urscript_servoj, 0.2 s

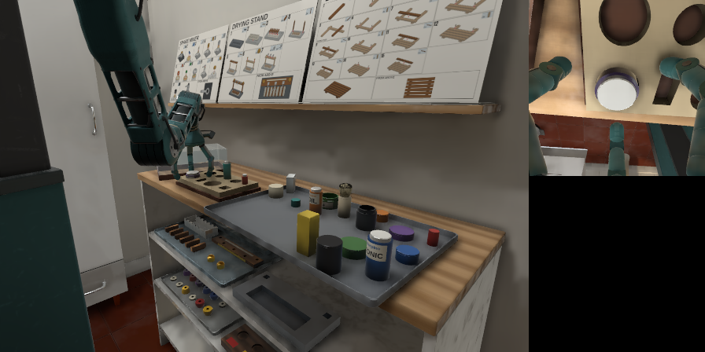R joints -29 17 101 15 -81 159, 455 242 44, 0 0 -100, -60 -80 0, 100, tips 0 -59 152, 50 29 153, -51 30 153. Torso joints 714. Camera -217 -525 287, 79 55 -25, 57 -82 -1
servoj([-0.5085, 0.2992, 1.7622, 0.2668, -1.4172, 2.7696])
rq_move(82)
set_thumb([0.000, -0.059, 0.152])
set_index([0.050, 0.029, 0.153])
set_middle([-0.051, 0.030, 0.153])
set_torso([0.714])

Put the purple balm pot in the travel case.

servoj([-0.4896, 0.2861, 1.8195, 0.2770, -1.4535, 2.7740])
rq_move(84)
set_thumb([0.000, -0.060, 0.152])
set_index([0.049, 0.029, 0.153])
set_middle([-0.052, 0.030, 0.153])
